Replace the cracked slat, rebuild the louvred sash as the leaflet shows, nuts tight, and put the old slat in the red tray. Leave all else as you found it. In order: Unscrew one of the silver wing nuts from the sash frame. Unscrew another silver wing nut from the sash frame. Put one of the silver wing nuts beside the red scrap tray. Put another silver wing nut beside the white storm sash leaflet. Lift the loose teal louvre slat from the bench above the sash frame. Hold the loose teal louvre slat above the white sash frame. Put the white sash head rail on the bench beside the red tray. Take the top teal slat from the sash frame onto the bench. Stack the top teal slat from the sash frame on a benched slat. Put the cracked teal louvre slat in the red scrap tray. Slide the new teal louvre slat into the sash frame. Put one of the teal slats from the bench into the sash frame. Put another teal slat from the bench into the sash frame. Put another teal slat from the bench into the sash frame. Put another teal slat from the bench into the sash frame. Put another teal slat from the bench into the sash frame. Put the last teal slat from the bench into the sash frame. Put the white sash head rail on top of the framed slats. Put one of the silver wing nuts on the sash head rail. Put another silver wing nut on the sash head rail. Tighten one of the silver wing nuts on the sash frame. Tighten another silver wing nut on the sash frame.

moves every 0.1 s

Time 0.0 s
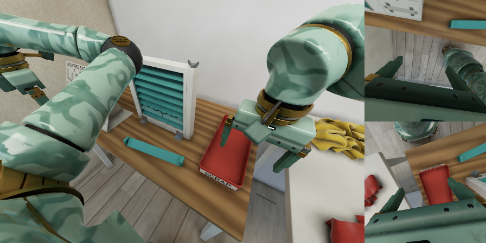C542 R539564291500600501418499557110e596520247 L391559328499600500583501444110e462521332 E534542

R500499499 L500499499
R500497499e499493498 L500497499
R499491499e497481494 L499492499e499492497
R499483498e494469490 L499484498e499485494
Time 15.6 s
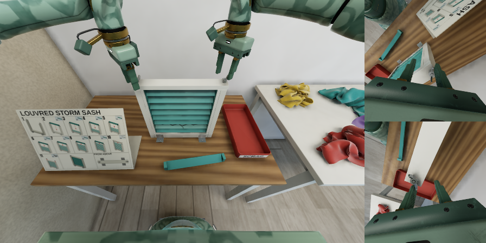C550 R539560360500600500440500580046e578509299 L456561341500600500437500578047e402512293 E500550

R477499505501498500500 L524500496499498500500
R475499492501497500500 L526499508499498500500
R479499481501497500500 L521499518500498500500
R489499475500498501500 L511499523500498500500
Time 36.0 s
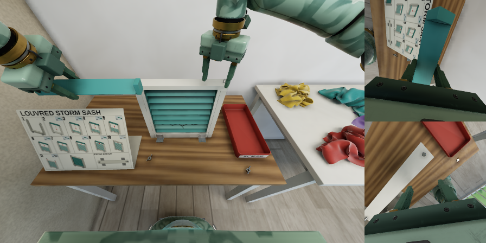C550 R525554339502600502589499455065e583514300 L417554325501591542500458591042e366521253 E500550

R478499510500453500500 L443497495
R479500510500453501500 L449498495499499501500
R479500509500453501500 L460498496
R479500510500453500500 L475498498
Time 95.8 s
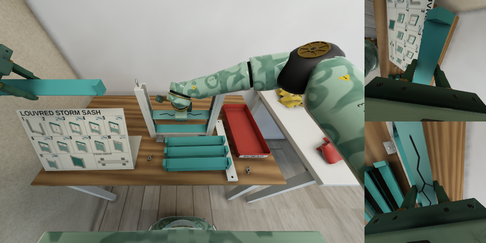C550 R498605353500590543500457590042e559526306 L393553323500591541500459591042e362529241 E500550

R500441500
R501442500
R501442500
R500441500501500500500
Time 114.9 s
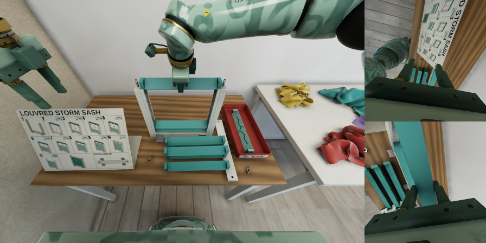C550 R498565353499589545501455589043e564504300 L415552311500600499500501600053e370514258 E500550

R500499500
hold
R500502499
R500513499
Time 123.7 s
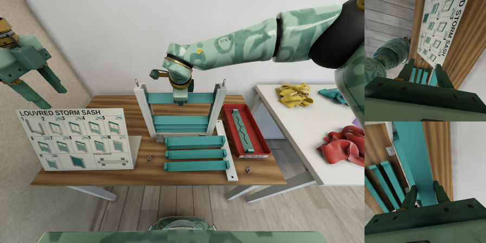C550 R498585353500590544500456590043e562514303 L415552311500600499500501600053e370514258 E500550

R500547499499500500500
R500542499499500501500
R501533499
R501523499
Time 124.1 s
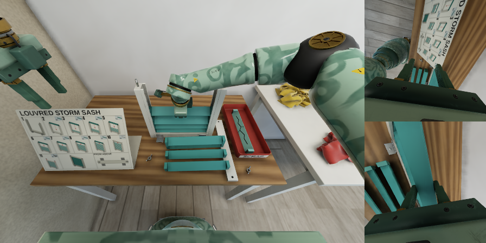C550 R498604353500591542500458591043e560525306 L415552311500600499500501600053e370514258 E500550

R500516499
R500512499500500500511
R500506500
R500502500
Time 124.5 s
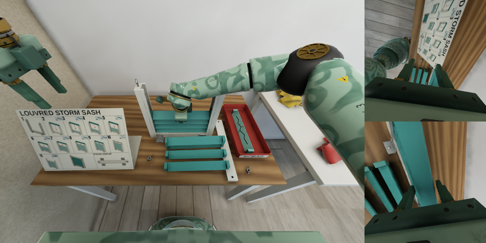C550 R498609353500591542500458591053e559529306 L415552311500600499500501600053e370514258 E500550

hold
hold
hold
R501488494
R501477487
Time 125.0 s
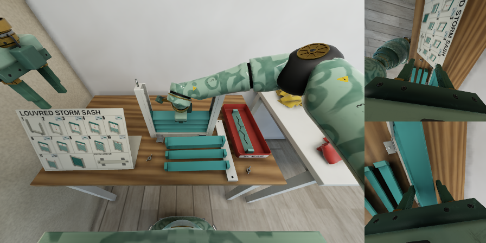C550 R498608352500591542500458591053e560528306 L415552311500600499500501600053e370514258 E500550

R501475473
R503483462500500498500
R512503462500500497500
R522523468500500497500
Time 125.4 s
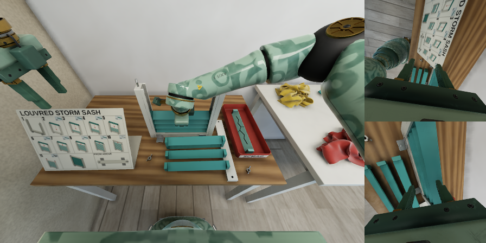C550 R500602339501590543499457590053e563520305 L415552312500600499500501600053e370514258 E500550

R529536476500500497500
R531540482500500497500
R527539487
R520536491500501498500
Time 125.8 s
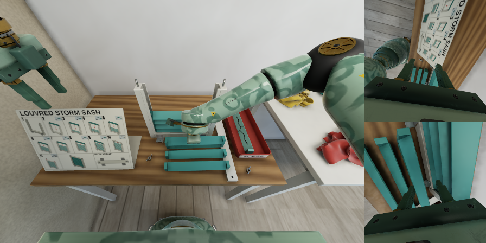C550 R512618331504590543498457590053e569527306 L415552311500600499500501600053e370514258 E500550

R512531495
R506525497500500499500
R502514499
R500504499
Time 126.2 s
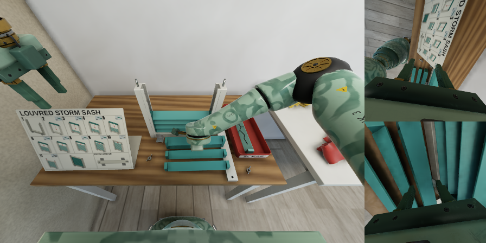C550 R515629330506590543498457590053e568534306 L415552311500600499500501600053e370514258 E500550

hold
hold
R500506503
R501512506
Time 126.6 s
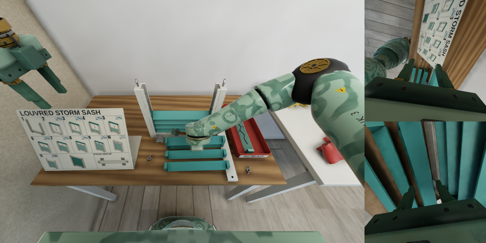C550 R515630330506590543497457590053e568535306 L415552311500600499500501600053e370514258 E500550

R501515507
R500513506
R500508504
hold
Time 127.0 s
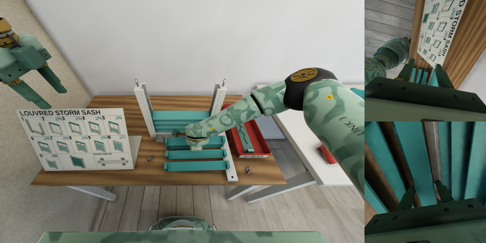C550 R515635333506590543497457590053e567540306 L415552311500600499500501600053e370514258 E500550

hold
R501499499500501500460
R500499499500501500460
R500499500500500500460
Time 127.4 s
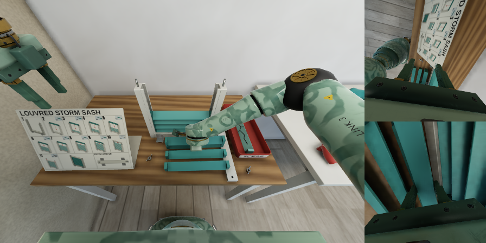C550 R515635333506590543498457590043e567540306 L415552311500600499500501600053e370514258 E500550

R500499500500500500490
R500497500500500500490
R500487499500500500490
R500474499
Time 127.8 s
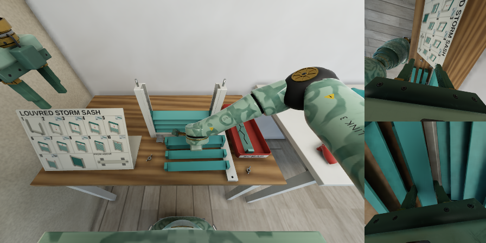C550 R515633333506590543498457590042e568538306 L415552311500600499500501600053e370514258 E500550

R498460500
R496451500
R492447500500500501500
R488447501
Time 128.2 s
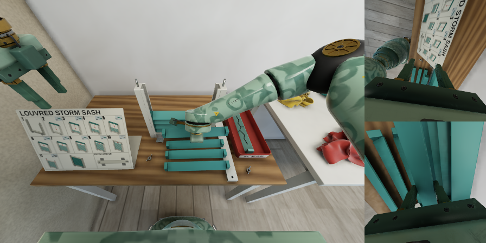C550 R513614333505590543498457590042e571525305 L415552311500600499500501600053e370514258 E500550

R486447501e496465493
R486448501500500501500e496465492
R486448501
R486448501500500501500
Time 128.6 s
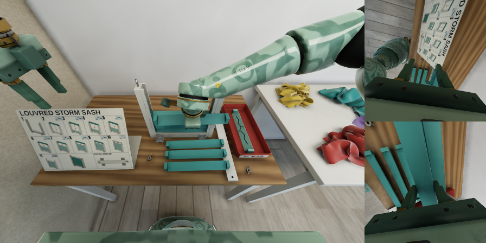C550 R507592333504590543499457590042e570510301 L415552311500600499500501600053e370514258 E500550

R486448501500500501500
R486448501500500501500
R486448503500500501500
R486450508500500501500
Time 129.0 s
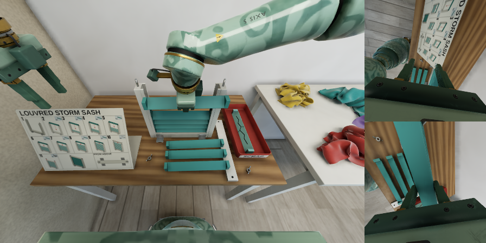C550 R501570334502590543499457590042e568499297 L415552311500600499500501600053e370514258 E500550

R488458520500500502500
R491468532
R496485538
R499499537501499501500
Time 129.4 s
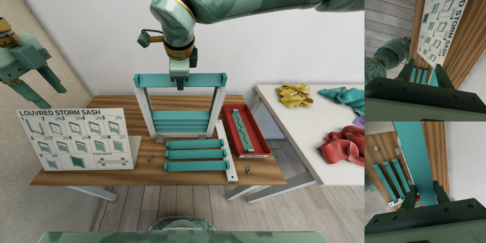C550 R498556345501591542500458591042e563497295 L415552311500600499500501600053e370514258 E500550

R500511526
R500516513501500501500
R500512503
hold
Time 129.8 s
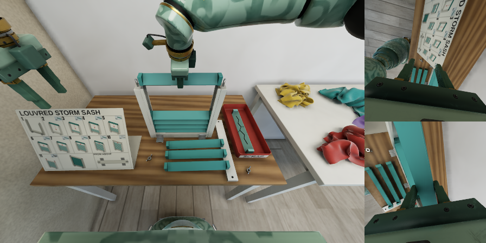C550 R497561353500590543500457590042e562501298 L415552311500600499500501600053e370514258 E500550

hold
R501500499
hold
R501501499501500500500
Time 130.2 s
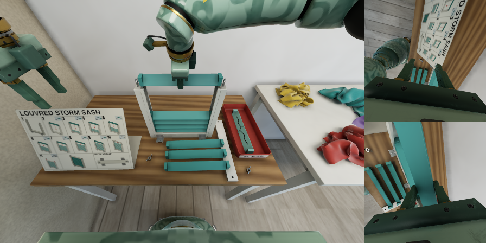C550 R498561353500590543500457590042e562501298 L415552311500600499500501600053e370514258 E500550

R501503499
R500505499501500500500
R500506500
R500506499
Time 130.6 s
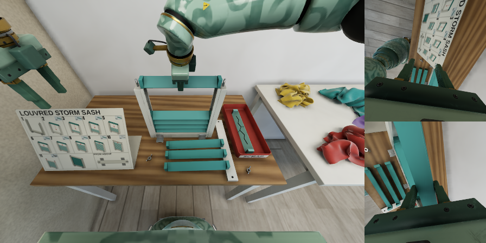C550 R498564353500590544500456590042e562502299 L415552311500600499500501600053e370514258 E500550

R500505499
R500503499
hold
hold
hold
